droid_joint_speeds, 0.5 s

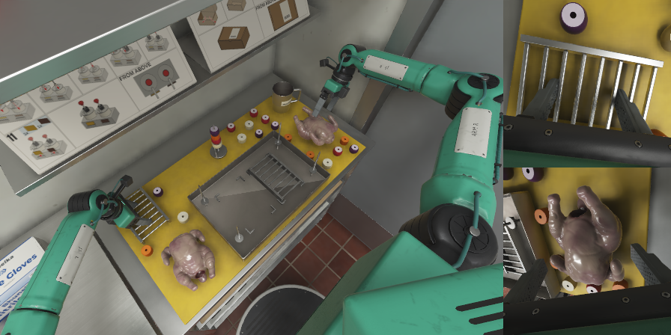R joints 94 78 -110 72 -59 79 -13, 533 -609 117, 0 41 -91, 2 -91 -41, 110. L joints 74 29 -88 72 -87 66 -49, 698 121 37, 2 -34 -94, -100 -3 0, 73. Torso joints 741. Base. Camera 212 73 856, 38 -36 -86, -69 -72 0

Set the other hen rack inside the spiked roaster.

[0.00, 0.00, 0.00, 0.01, -0.01, 0.00, 0.01, 0.00, 0.18, 0.20, 0.04, 0.55, -0.01, 0.14, 0.38, 0.44, 0.000, 0.000, 0.000, 0.000]
